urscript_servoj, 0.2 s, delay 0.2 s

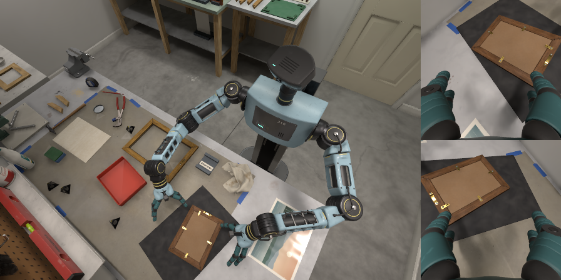R joints 62 33 -42 66 77 -72 42, 674 -195 89, 40 50 -77, 87 -47 15, 112, tips 19 -72 127, 19 74 126, -19 74 126, -19 -74 126. L joints 73 39 -72 90 67 -58 91, 635 99 87, 52 -37 -77, -71 -68 -16, 112, tips 19 72 128, 19 -74 127, -19 -74 127, -19 74 126. Torso joints 657. Base. Camera 697 113 1047, -38 -33 -86, -58 82 -6
servoj([1.0822, 0.5837, -0.7388, 1.1473, 1.3414, -1.2603, 0.7301]) # right
rq_move(0) # right
set_thumb([0.019, -0.072, 0.127]) # right
set_index([0.019, 0.074, 0.126]) # right
set_middle([-0.019, 0.074, 0.126]) # right
set_ring([-0.019, -0.074, 0.126]) # right
servoj([1.2713, 0.6782, -1.2488, 1.5681, 1.1685, -1.0139, 1.5810]) # left
rq_move(0) # left
set_thumb([0.019, 0.072, 0.128]) # left
set_index([0.019, -0.074, 0.127]) # left
set_middle([-0.019, -0.074, 0.127]) # left
set_ring([-0.019, 0.074, 0.126]) # left
set_torso([0.657])
set_base([0.000, 0.000, 0.0000])

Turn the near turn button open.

servoj([1.0866, 0.5532, -0.7477, 1.1074, 1.3283, -1.2399, 0.7168]) # right
set_thumb([0.019, -0.066, 0.131]) # right
set_index([0.019, 0.067, 0.131]) # right
set_middle([-0.019, 0.067, 0.131]) # right
set_ring([-0.019, -0.067, 0.131]) # right
servoj([1.2641, 0.6474, -1.2548, 1.5318, 1.1535, -0.9962, 1.5777]) # left
set_thumb([0.019, 0.066, 0.131]) # left
set_index([0.019, -0.066, 0.131]) # left
set_middle([-0.019, -0.066, 0.131]) # left
set_ring([-0.019, 0.067, 0.131]) # left
set_base([0.000, 0.000, -0.0003])
